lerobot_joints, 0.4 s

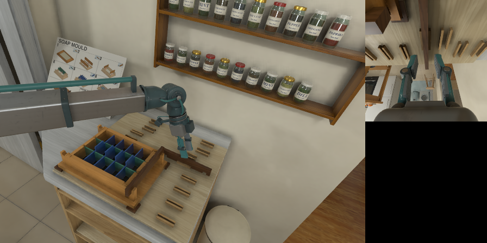R joints 39 90 181 180 -18 -76 53, 687 -601 87, -1 -37 -93, 100 -1 0, 34. Torso joints 615. Camera 142 -755 639, 76 26 -60, 42 -90 13
{"j1.pos": 39.0, "j2.pos": 89.5, "j3.pos": 180.8, "j4.pos": 180.2, "j5.pos": -17.5, "j6.pos": -76.2, "j7.pos": 53.5, "grip.pos": 36, "t1.pos": 614.9}

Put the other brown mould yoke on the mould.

{"j1.pos": 39.1, "j2.pos": 86.9, "j3.pos": 180.4, "j4.pos": 179.7, "j5.pos": -17.5, "j6.pos": -73.1, "j7.pos": 54.4, "grip.pos": 36, "t1.pos": 614.9}
